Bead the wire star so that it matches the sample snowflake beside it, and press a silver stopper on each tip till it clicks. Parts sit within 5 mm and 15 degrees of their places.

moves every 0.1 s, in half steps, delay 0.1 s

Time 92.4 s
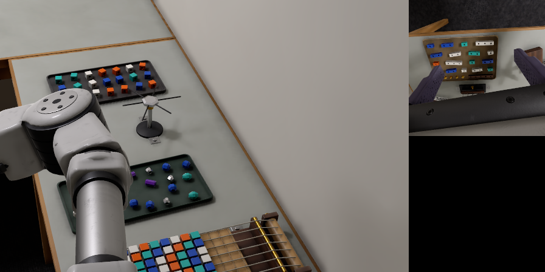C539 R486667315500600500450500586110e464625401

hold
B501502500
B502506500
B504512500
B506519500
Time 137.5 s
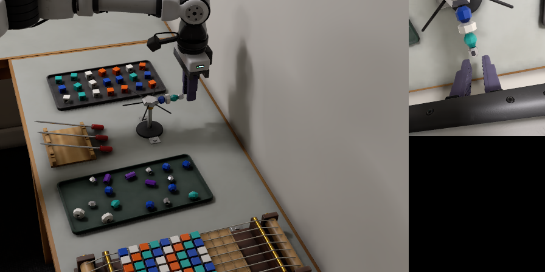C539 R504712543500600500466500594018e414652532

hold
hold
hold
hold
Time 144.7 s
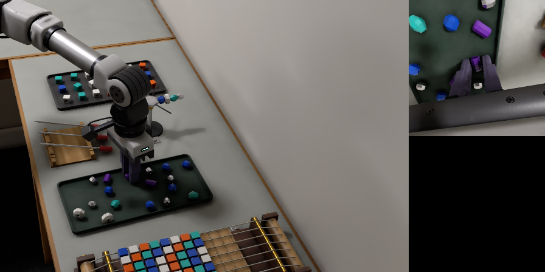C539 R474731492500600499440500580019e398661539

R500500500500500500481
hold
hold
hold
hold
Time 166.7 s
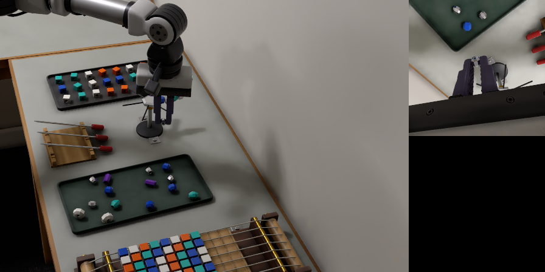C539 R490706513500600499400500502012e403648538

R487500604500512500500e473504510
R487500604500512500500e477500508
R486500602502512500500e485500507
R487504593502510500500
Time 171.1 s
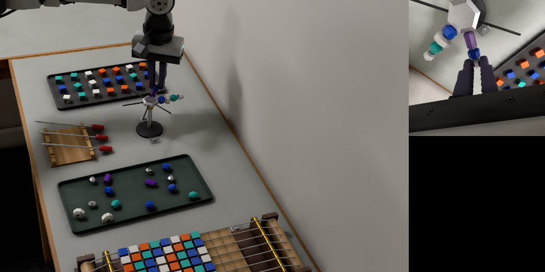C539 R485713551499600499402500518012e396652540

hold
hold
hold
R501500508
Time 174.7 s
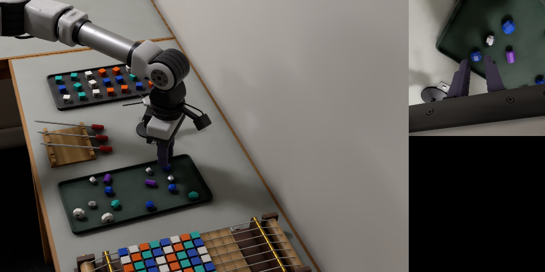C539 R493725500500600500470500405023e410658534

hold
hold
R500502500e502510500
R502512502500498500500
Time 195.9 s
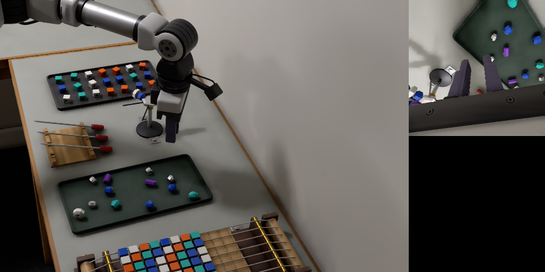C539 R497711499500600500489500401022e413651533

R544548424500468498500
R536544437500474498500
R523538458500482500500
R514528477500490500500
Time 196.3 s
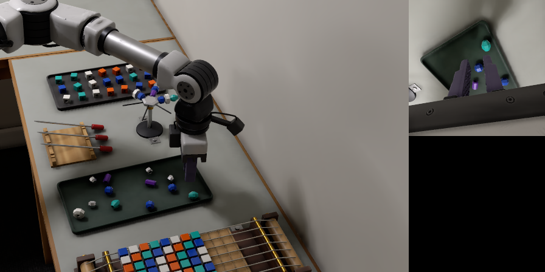C539 R506721482500600500513500401022e426657523

R505514491
hold
hold
hold
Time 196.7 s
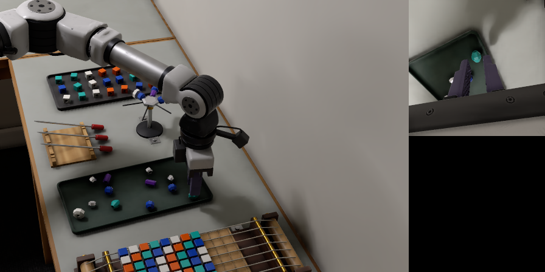C539 R508725479500600500518500402022e429658521

hold
hold
hold
hold
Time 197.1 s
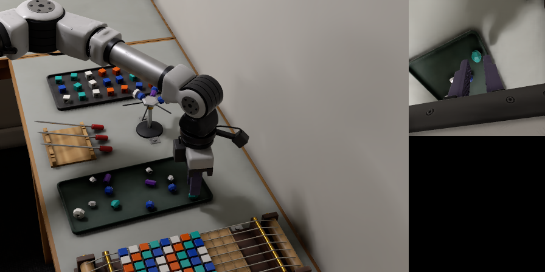C539 R508725479500600500518500402022e429658521

hold
hold
hold
hold
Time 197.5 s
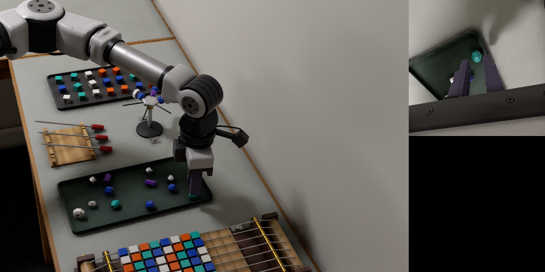C539 R508725479500600500517500402022e429658521

hold
hold
hold
hold
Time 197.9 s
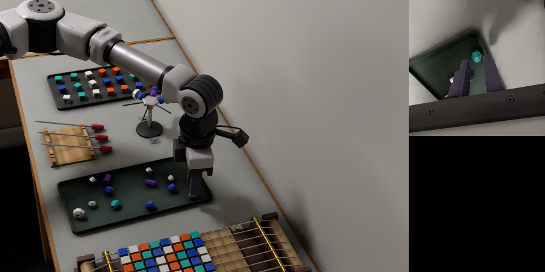C539 R508725479500600500517500402022e429658521

hold
hold
R502510500500498498500
R502520502498496498500
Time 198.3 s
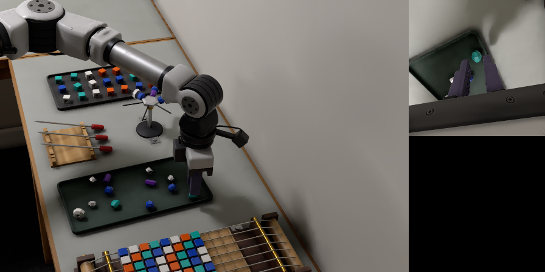C539 R508725479500600500517500402022e429658521

R500522502
R500518500
R500512500
R500506500
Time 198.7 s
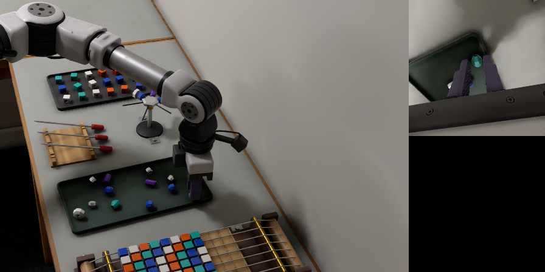C539 R508729479500600499519499402022e428661521

hold
R500500500500500500479
hold
hold
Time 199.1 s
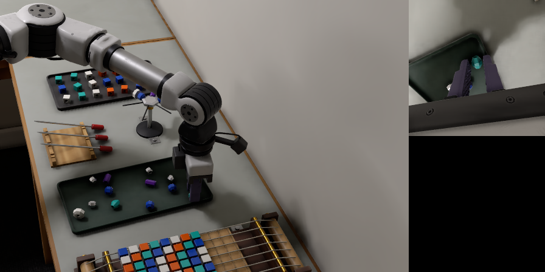C539 R508730479500600499519499402022e428661521

hold
R500502500
hold
hold
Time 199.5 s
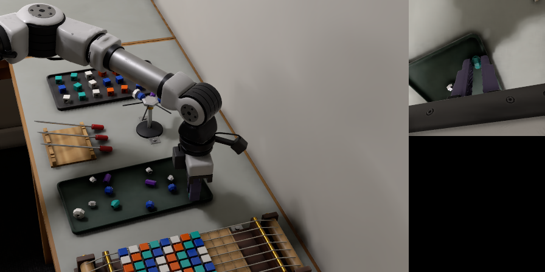C539 R508730479500600499519499402015e428661521

hold
hold
R500486500502500500500
R499468504
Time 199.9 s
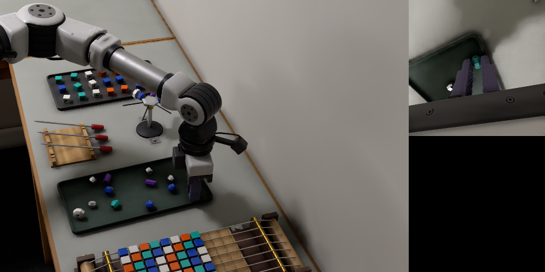C539 R508730479501600499519499402015e428661521

R490450516502504502500
R477440532500510502500
R464442555500518500500
R455450572500526500500
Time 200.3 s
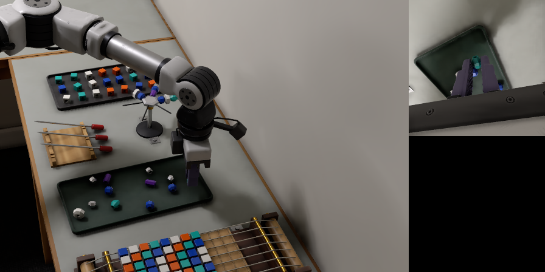C539 R505718484500600501514501401015e423654526

R450454577500530500500e436480543
R448456580500532502500e434482539
R447462582500534502500e435486535
R445470584500536502500
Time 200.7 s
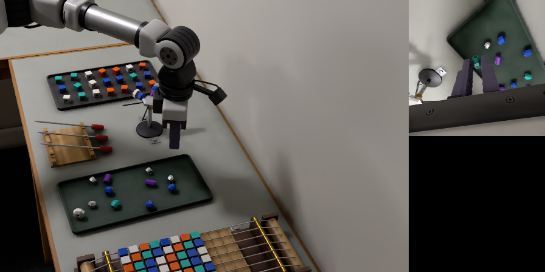C539 R496709499501600501494501400015e412651533

R445480586500536500500
R445490586500536500500
R443496586500536500500
R444500588500536502500
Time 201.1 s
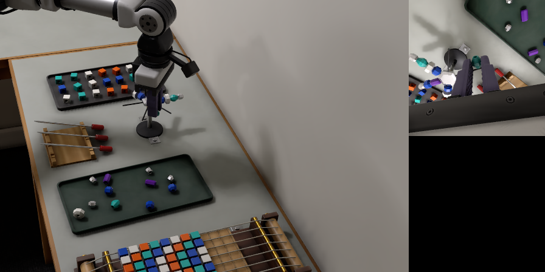C539 R483704521501600500464500407015e392649542

R444500588500534502500
R445500586502532500500
R448500580502526500500
R455504570500522502500
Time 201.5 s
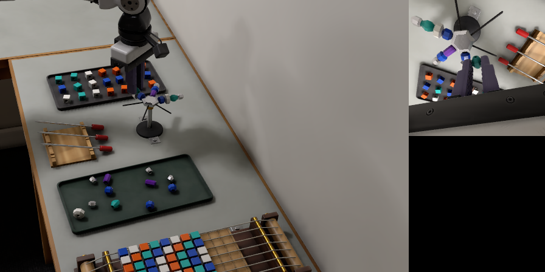C539 R472704537501600500444501417015e382649544

R468518550500514502500
R483532529500506500500
R494534511
R498528502
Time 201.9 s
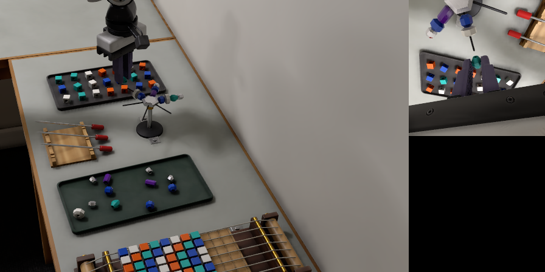C539 R465708549500600500435500424015e375651545

R500514500
hold
hold
hold
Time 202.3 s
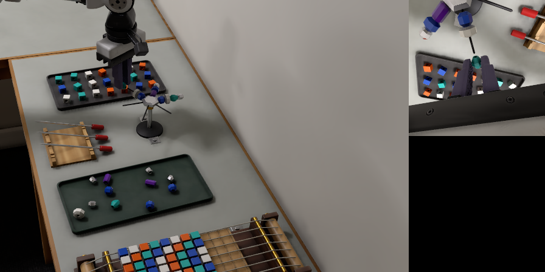C539 R465712549500600500435500424015e375652545

hold
hold
hold
hold
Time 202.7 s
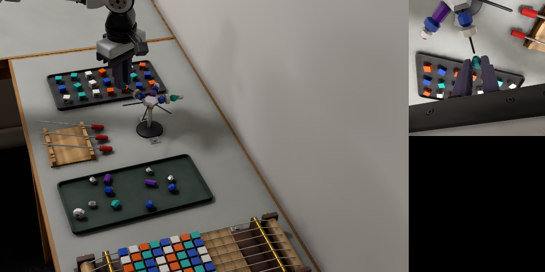C539 R465712549500600500435500424015e375652545

hold
hold
hold
hold
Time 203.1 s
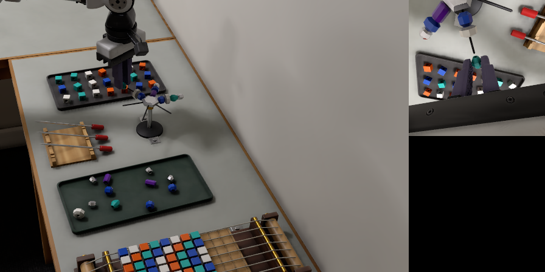C539 R465712549500600500435500424015e375652545

hold
hold
hold
hold
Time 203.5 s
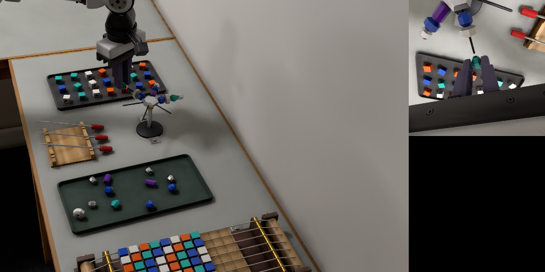C539 R465712549500600500435500424015e375652545

hold
R502500498
R505498495500498498500
R509498492
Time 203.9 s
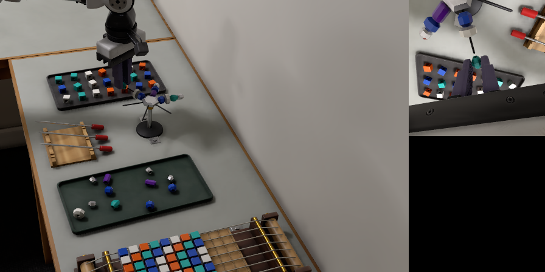C539 R465712549500600500435500424015e375652545

R511498492
R514500488
R518500485e518506499
R520500485e520506499
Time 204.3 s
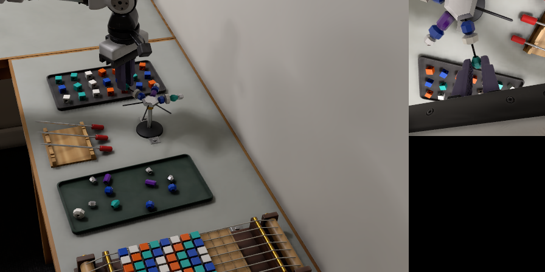C539 R467711547501600500436501423015e376652545

R520500485500500500510e520502499
R513500490500500500504e516502497
R505500495
hold
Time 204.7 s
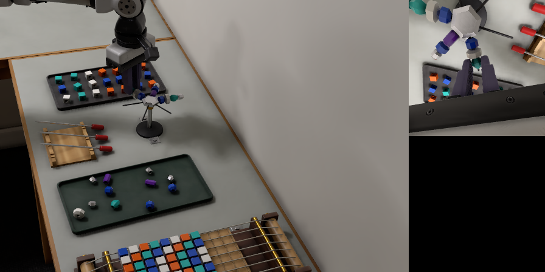C539 R471711544501600500436501423015e380653544

hold
hold
hold
hold
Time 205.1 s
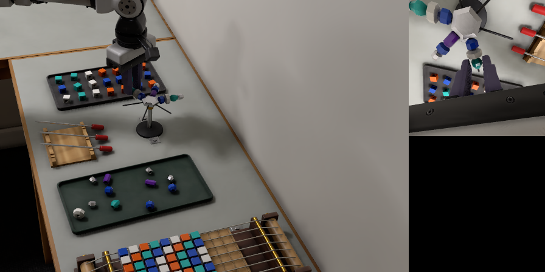C539 R471711544501600500436501423019e380653544

hold
hold
R500486500498500500500
R499474496
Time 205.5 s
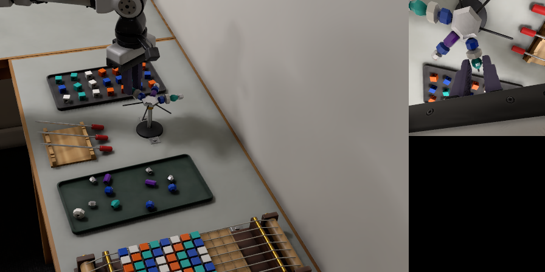C539 R471711544501600500436500423019e380653544

R505472481500502500500
R512478462500506500500
R520488436500510502500
R525496417500514502500
